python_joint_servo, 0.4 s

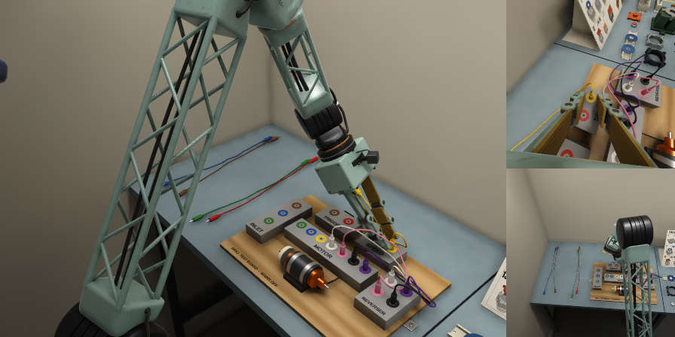R joints 76 30 121 -57 41 138, 5 -679 77, -52 -19 -83, -26 96 -6, 31. Torso joints 28. Camera -551 133 897, 67 -51 -55, -62 -78 -4
arm.servo_j([1.332, 0.522, 2.105, -0.991, 0.714, 2.402])
arm.gripper.move(0.031)
torso.move(0.028)

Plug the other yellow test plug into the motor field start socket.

arm.servo_j([1.299, 0.474, 2.115, -0.959, 0.717, 2.378])
